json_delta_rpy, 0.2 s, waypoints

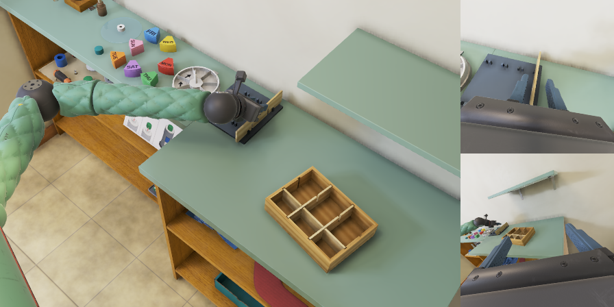R 417 -551 1080, 96 29 -7, 28 -96 -7, 110. L 951 138 917, 82 0 -58, -1 -100 -1, 36. Base. Camera 95 -451 1979, 48 39 -78, 63 -78 0

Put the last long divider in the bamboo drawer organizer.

{"right": {"position": {"x": 0.0, "y": 0.3, "z": 0.1}, "rotation": {"roll": -0.1, "pitch": -0.1, "yaw": 0.0}}, "left": {"position": {"x": 1.7, "y": -0.3, "z": -2.4}}}
